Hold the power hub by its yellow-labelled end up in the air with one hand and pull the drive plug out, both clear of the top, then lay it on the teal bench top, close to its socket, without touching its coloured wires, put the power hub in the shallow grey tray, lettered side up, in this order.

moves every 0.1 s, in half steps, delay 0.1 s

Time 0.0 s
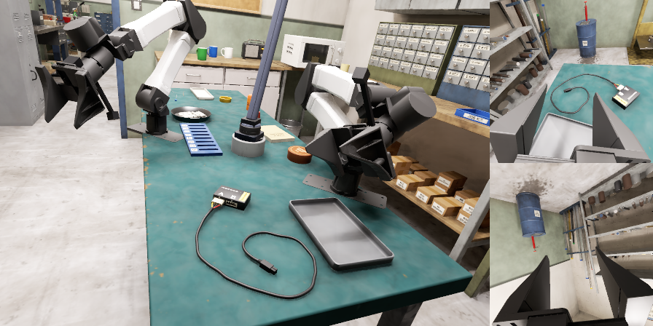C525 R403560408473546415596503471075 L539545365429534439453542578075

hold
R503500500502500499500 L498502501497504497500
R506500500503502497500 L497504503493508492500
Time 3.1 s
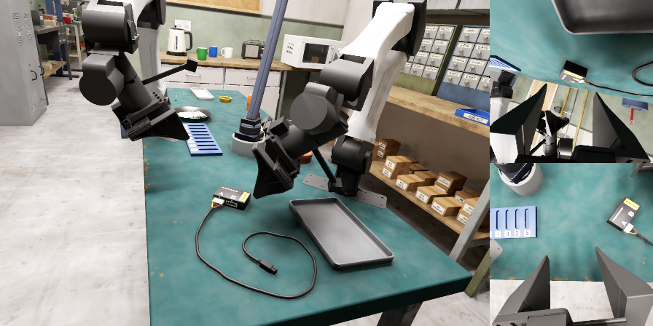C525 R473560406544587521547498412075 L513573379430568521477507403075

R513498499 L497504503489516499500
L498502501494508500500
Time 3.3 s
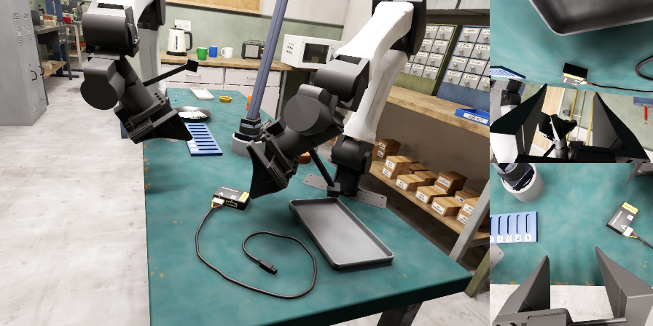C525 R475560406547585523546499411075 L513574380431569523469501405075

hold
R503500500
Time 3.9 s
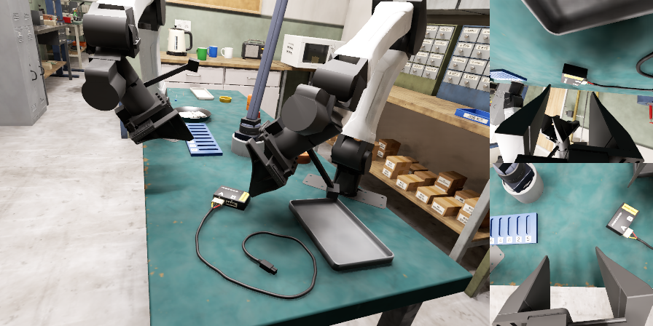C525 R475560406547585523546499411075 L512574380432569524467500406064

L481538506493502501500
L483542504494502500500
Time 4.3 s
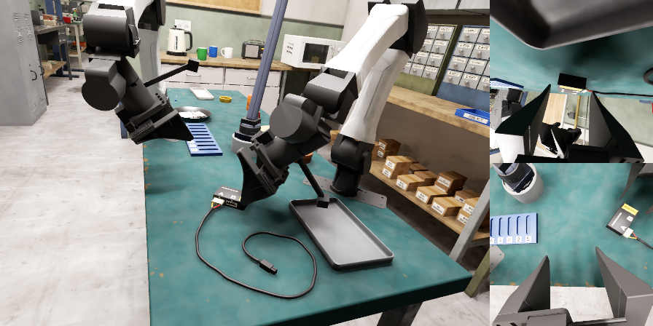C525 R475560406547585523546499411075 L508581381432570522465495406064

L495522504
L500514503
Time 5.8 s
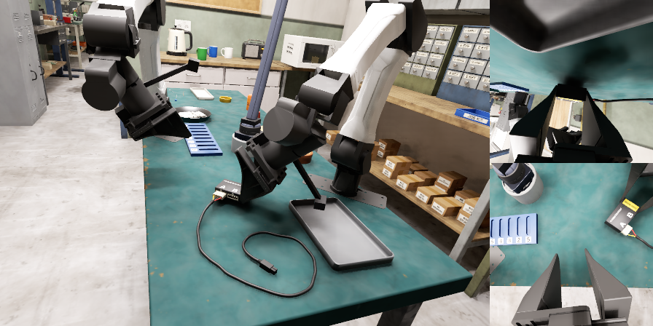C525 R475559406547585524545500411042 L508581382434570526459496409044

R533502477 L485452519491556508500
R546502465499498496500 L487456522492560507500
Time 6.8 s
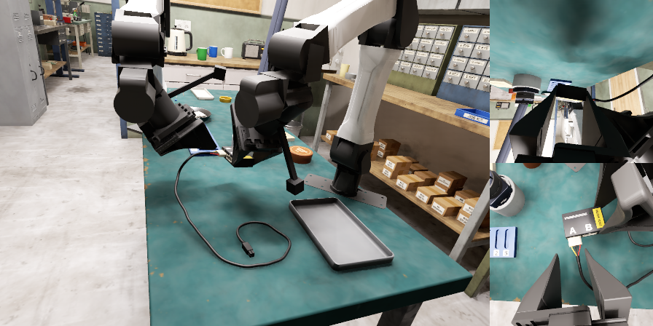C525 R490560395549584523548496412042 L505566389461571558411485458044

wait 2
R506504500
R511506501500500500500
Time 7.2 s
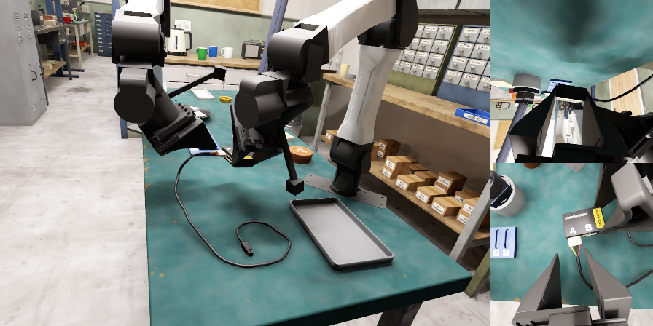C525 R490560395549584523548496412042 L505566389461571558411485458044

R517512501
R521518503500498500500
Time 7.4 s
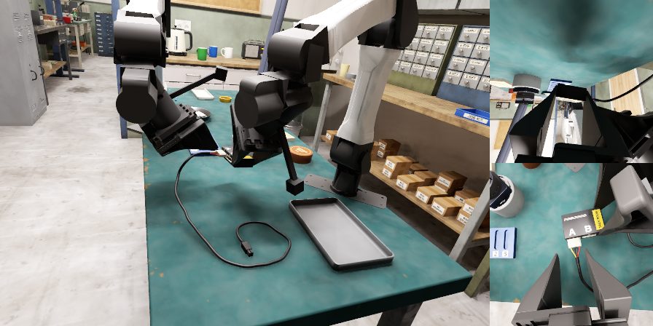C525 R491561395549584523548496412042 L505566389461571558411485458044

R521520503
R517518504499500498500
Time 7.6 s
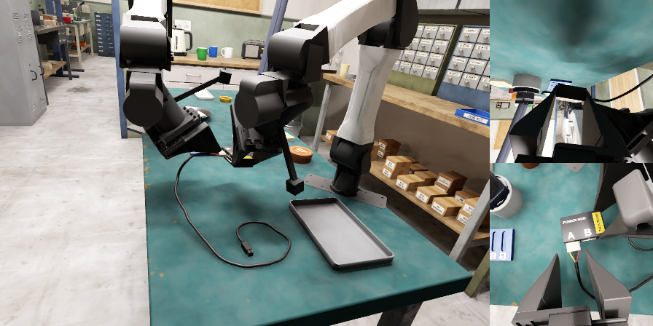C525 R493562395548584523549495413042 L505566389461571558411485458044

R512518505
R508514503500500500500
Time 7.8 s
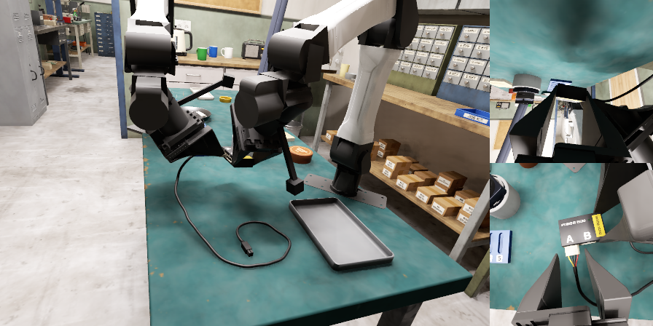C525 R495564395549584522549495413042 L505566389461571558411485458044

R507506502
hold
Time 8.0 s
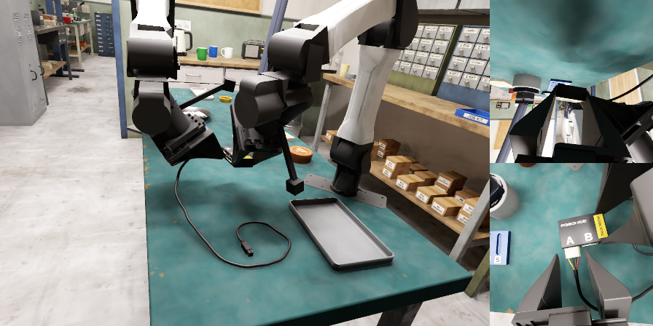C525 R495565396549584522549495413042 L505566389461571558411485458044

hold
R500500500500500500460
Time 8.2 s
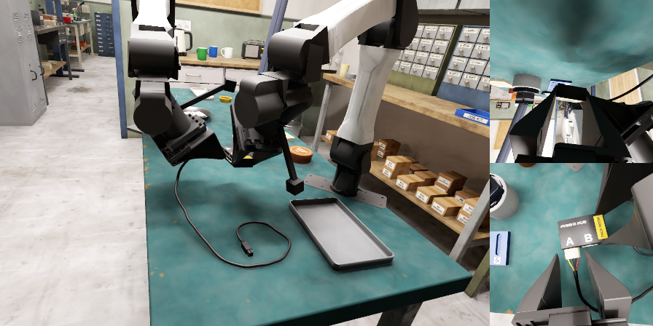C525 R495565396549584522549495413042 L505566389461571558411485458044

R500500500500500500460
R504500502500500500471
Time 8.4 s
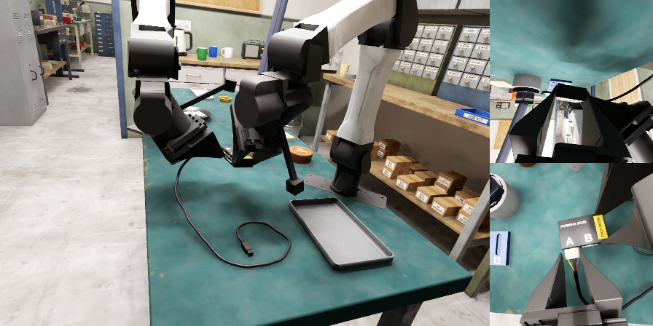C525 R495565395549584522549495413022 L505566389461571558411485458044

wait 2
R486506491497502505500 L524500516507502486500
R468514472489506512500 L567508540517502464500
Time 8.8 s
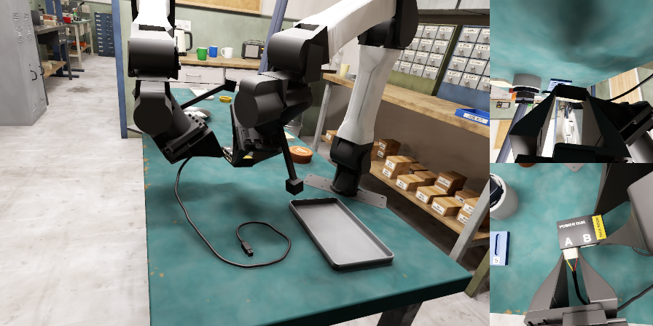C525 R495565395549584522549494413022 L505566389461571558411485458044

R455518460483520517500 L602512559523502448500
R441520448476542518500 L630512575530504434500
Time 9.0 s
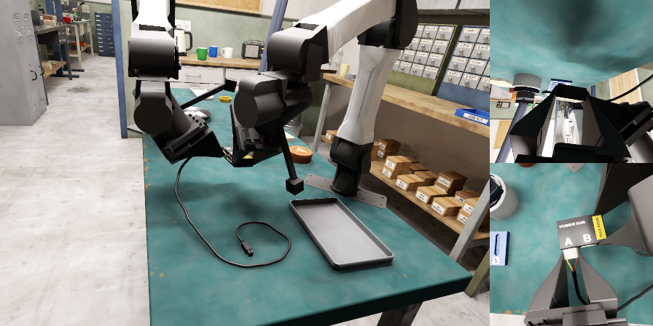C525 R495565395549585521548494413022 L506566389462572559410487458044

R434520446480522523500 L638510582535504430500
R431522449489474530500 L638508582535502430500
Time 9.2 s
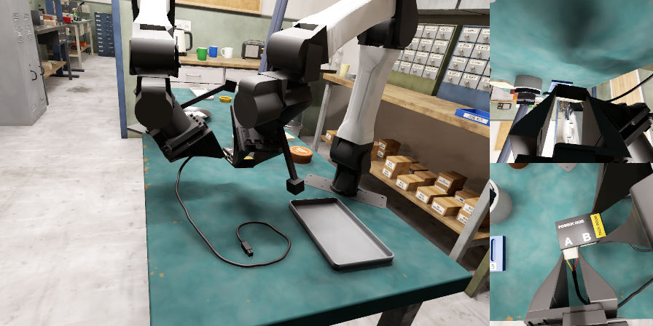C525 R495566395550585514541491409022 L506566389464573559409487460044

R431522446488482529500
R434518446479538518500
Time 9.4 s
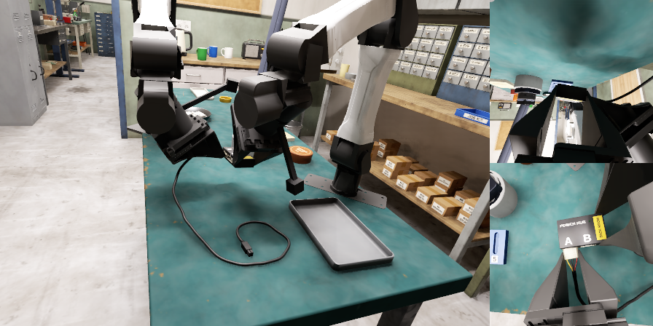C525 R495566394545586524554495416022 L506566389463572559410488458044

R433518450476540518500
R431522451485486529500
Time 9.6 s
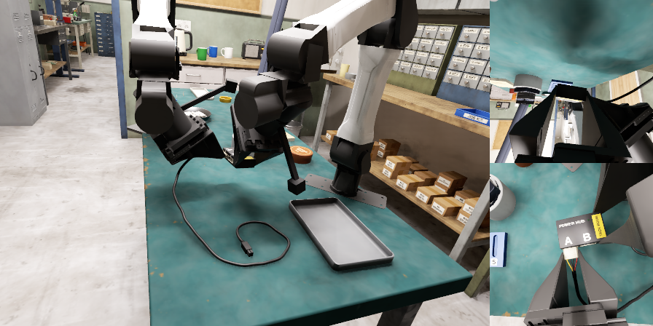C525 R495566395550585516543492410022 L506566390463572559410488458044

R433524447487484530500
R436520445477536520500 L638510579
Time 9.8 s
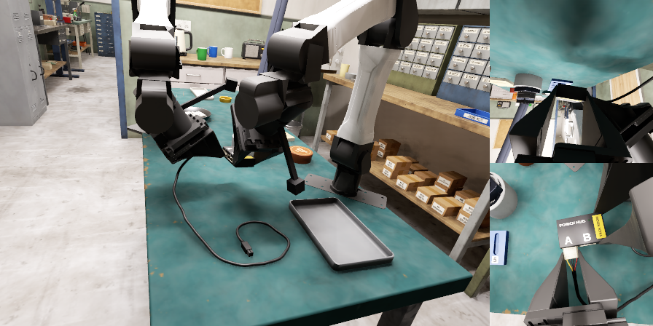C525 R495566394546586524553495416022 L506566390463572559410488458044

R434518449475540520500
R433522450482486529500
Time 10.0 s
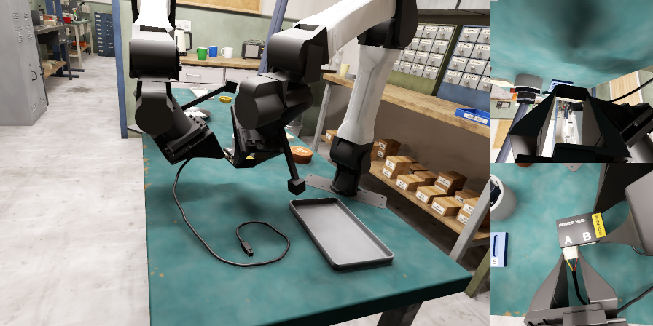C525 R495566395550585517543493410022 L507566390464572559410489458044

R433522444485484529500
R434518443477536520500
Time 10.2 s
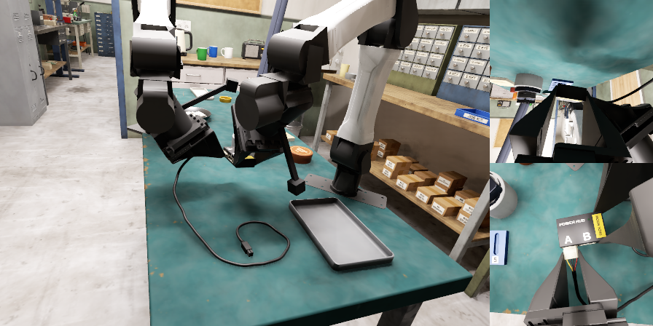C525 R495566395547586521549494413022 L507566390463571560410489458044

R434518446476540518500
R433520450484486527500
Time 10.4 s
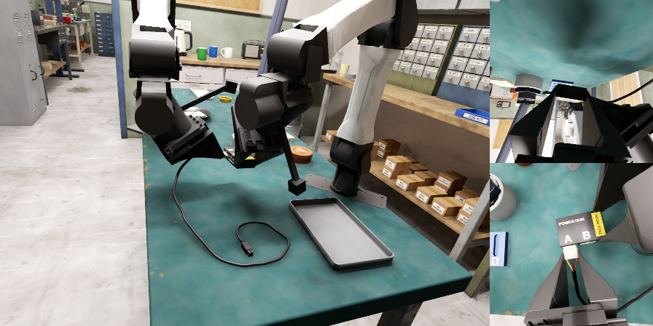C525 R494566394548585520547494412022 L507566390464572559410489458044

R435524450489458530500 L632508576530504431500
R443522459490474525500
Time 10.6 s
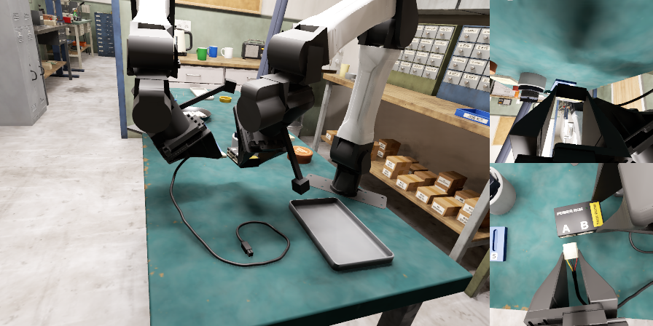C525 R492566392542588521554494416022 L512567393470572563409500458044

L571502536
R486510496
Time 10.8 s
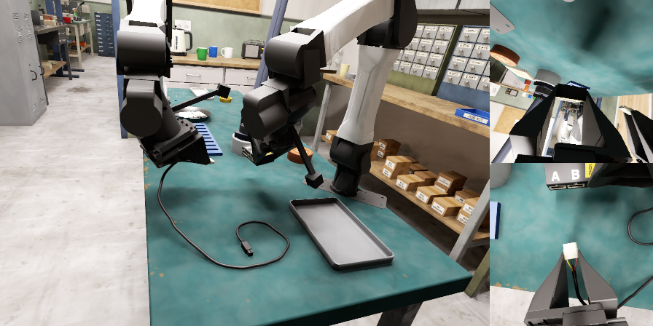C525 R487568389536591520559495420022 L519567398480571568410513459044

hold
R499510496501500502500 L514500501500496494500
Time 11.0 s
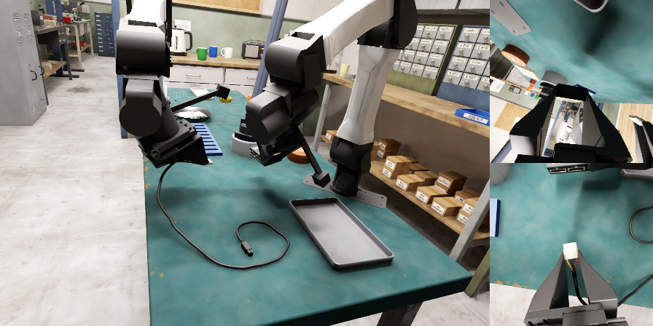C525 R487568389535592520559495420022 L522567399484570569410519460044

R509516492503502500500 L520502496499490496500
R525524486505504496500 L528504486496480498500
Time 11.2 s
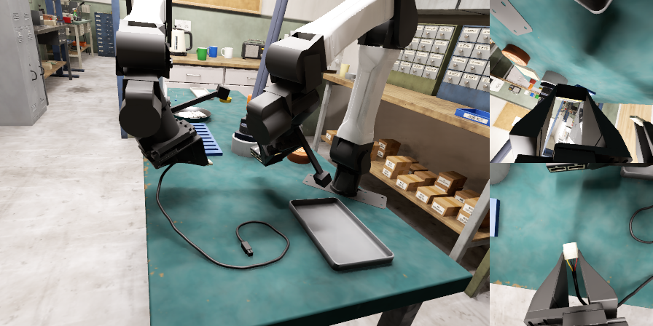C525 R487569389535591521560496420022 L523567399483570569411520458044

R545532482505506490500 L533504477494468500500
R564538479505506488500 L530504474494466502500
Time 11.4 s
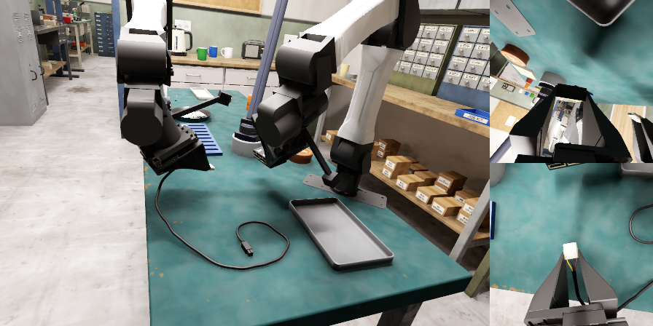C525 R490571387537590522558496419022 L526568397478571567415519451044

R574542478507506486500 L524504479494474502500
R571542478507506486500 L516504488496484501500
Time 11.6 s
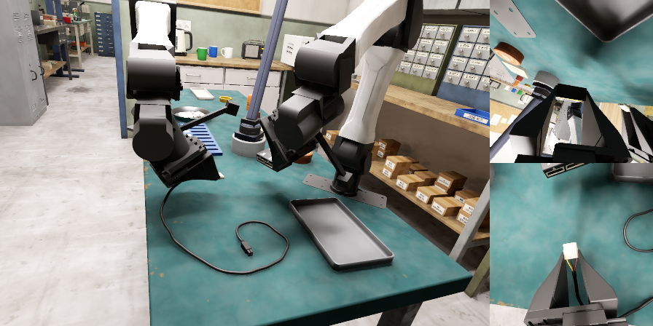C525 R496575385541588522556495417022 L529568395470572562421518441044

R561542481508506488500
R543540486505506490500
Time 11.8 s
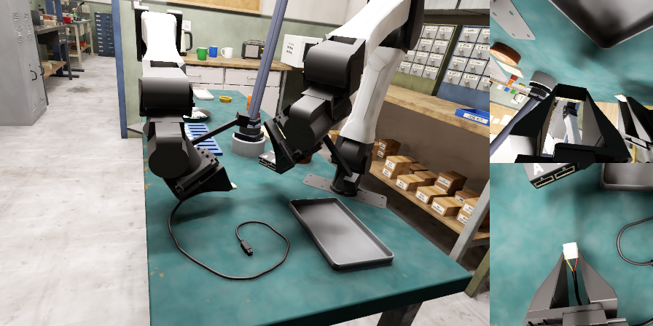C525 R503579383545586523554495416022 L530569394467573560423517438044

R529536491503504495500 L500500500
R514526495502502496500
